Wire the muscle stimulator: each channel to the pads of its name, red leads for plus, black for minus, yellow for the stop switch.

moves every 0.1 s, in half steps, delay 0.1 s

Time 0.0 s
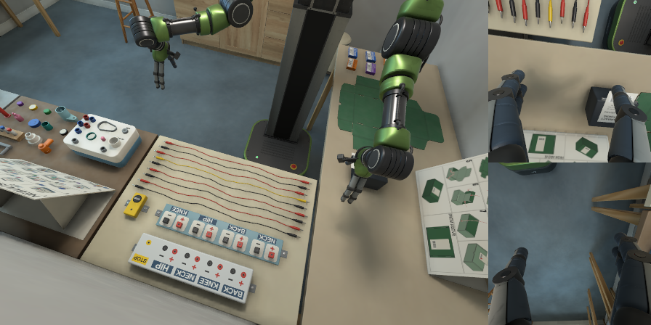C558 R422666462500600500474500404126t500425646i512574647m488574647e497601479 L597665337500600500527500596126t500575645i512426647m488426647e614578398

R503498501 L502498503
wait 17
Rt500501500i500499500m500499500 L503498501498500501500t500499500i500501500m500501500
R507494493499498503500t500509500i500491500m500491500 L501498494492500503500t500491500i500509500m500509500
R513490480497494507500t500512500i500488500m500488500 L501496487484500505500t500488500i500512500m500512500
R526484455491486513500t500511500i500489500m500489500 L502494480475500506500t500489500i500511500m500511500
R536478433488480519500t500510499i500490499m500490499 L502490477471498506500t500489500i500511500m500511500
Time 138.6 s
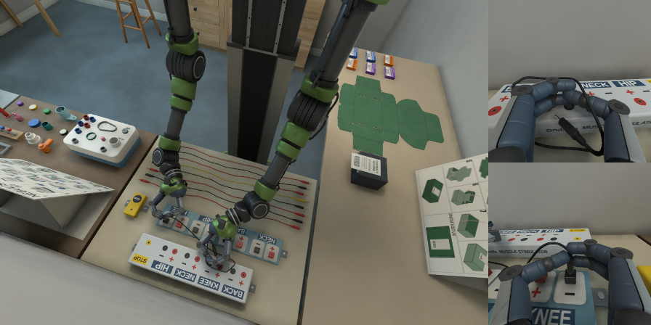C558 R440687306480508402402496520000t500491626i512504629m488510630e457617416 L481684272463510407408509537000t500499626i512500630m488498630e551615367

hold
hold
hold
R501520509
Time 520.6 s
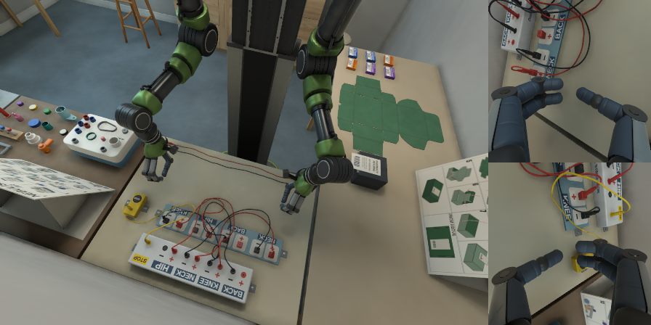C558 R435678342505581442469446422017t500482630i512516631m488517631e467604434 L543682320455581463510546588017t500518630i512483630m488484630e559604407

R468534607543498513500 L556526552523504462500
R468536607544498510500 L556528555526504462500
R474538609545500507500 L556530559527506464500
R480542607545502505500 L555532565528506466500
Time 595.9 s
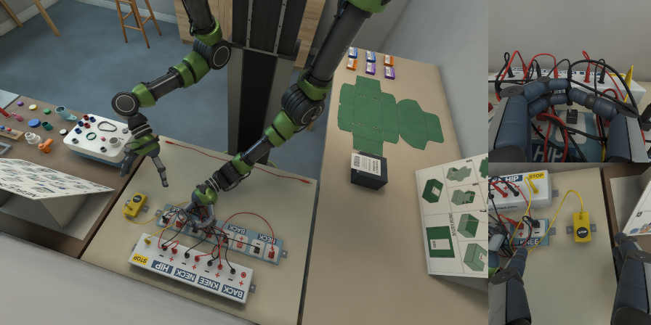C558 R424672338485581443404502528126t500425645i512574647m488574647e477615433 L468684298479502402402507521000t500507626i512489632m488491631e549618376

hold
hold
hold
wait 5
Lt500484488i500520487m500519488
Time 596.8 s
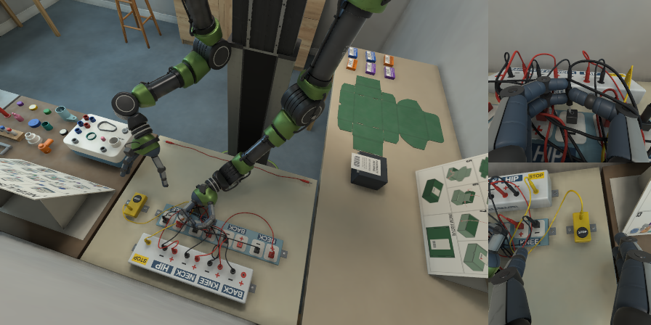C558 R424672338485581443404502528126t500425645i512574647m488574647e477615433 L468684298479502402402507521000t500507626i512489632m488491631e549618376

hold
hold
hold
hold
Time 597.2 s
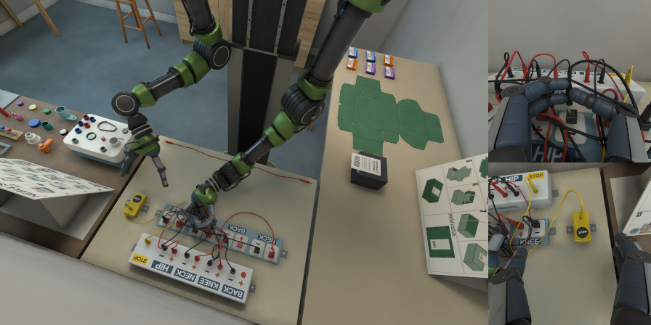C558 R424672338485581443404502528126t500425645i512574647m488574647e477615433 L468684298479502402402507521000t500508627i512490632m488491631e549618376

hold
hold
hold
hold
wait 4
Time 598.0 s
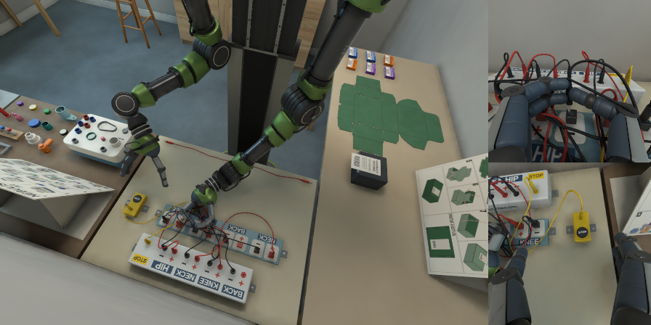C558 R424672338485581443404502528126t500425645i512574647m488574647e477615433 L468684298479502402402507521000t500508627i512490632m488491631e549618376

hold
hold
hold
hold
hold
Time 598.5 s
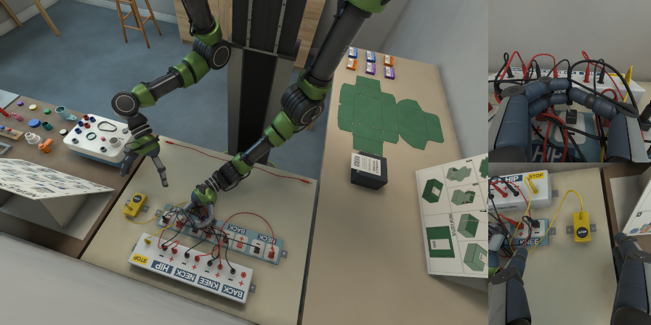C558 R424672338485581443404502528126t500425645i512574647m488574647e477615433 L468684298479502402402507521000t500508627i512490632m488491631e549618376

hold
hold
hold
hold
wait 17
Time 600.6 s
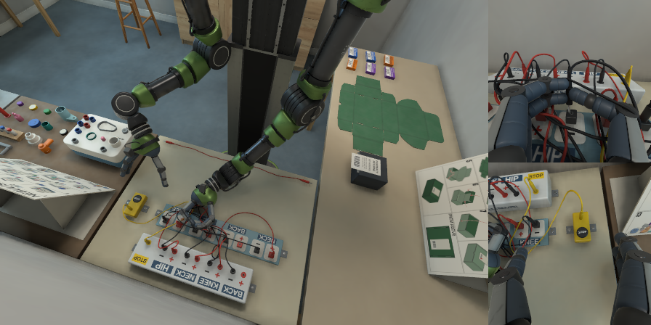C558 R424672338485581443404502528126t500425645i512574647m488574647e477615433 L468684298479502402402507521000t500508627i512490632m488491631e549618376

hold
hold
hold
hold
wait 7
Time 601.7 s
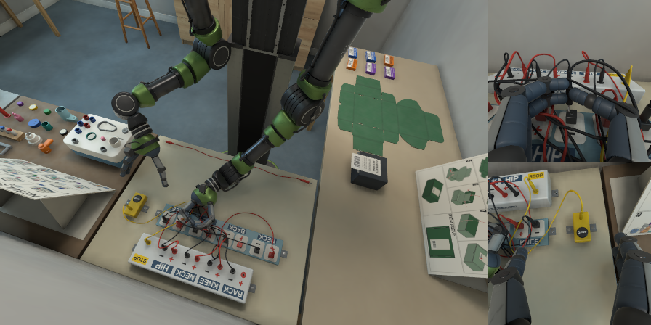C558 R424672338485581443404502528126t500425645i512574647m488574647e477615433 L468684298479502402402507521000t500508627i512490632m488491631e549618376

hold
hold
hold
hold
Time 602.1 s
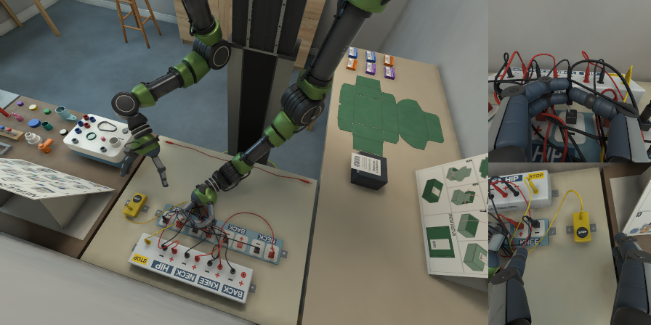C558 R424672338485581443404502528126t500425645i512574647m488574647e477615433 L468684298479502402402507521000t500508627i512490632m488491631e549618376

hold
hold
hold
hold
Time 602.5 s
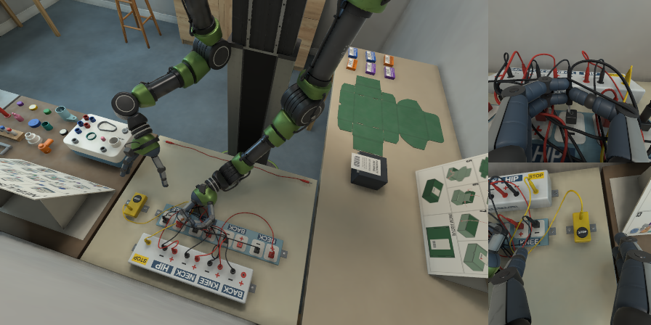C558 R424672338485581443404502528126t500425645i512574647m488574647e477615433 L468684298479502402402507521000t500508627i512490632m488491631e549618376

hold
hold
hold
hold
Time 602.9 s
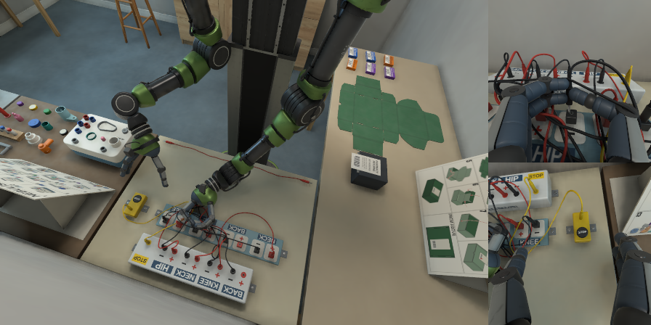C558 R424672338485581443404502528126t500425645i512574647m488574647e477615433 L468684298479502402402507521000t500508627i512490632m488491631e549618376

hold
hold
hold
hold
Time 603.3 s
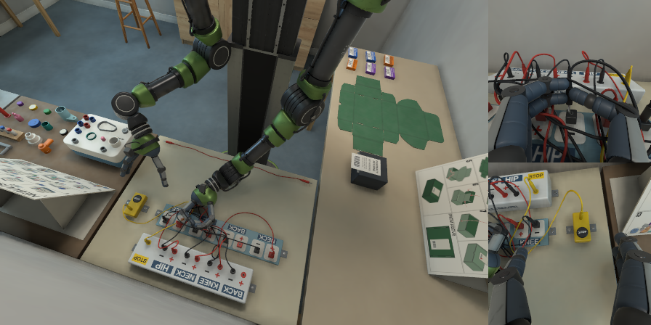C558 R424672338485581443404502528126t500425645i512574647m488574647e477615433 L468684298479502402402507521000t500508627i512490632m488491631e549618376

hold
hold
hold
hold
